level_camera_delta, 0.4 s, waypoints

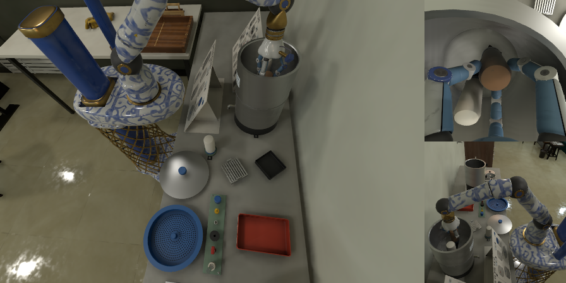R 177 545 590, -2 99 -16, -100 -1 4, 44, tips 0 -31 146, 28 13 147, -23 15 144. Camera 1593, -6 87 48, 100 7 0

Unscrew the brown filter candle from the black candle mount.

R500500500500481504485t500517494i481488491m511488496
